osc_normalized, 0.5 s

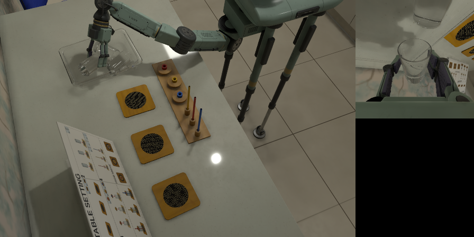R 907 37 1162, 41 44 -80, -60 79 13, 60. Base. Camera 946 1048 2236, -21 -48 -85, -93 37 2

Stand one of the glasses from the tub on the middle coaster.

[-0.024, 0.073, 0.060, -0.047, -0.124, 0.193, 0.16, 0.000, 0.000, 0.000]
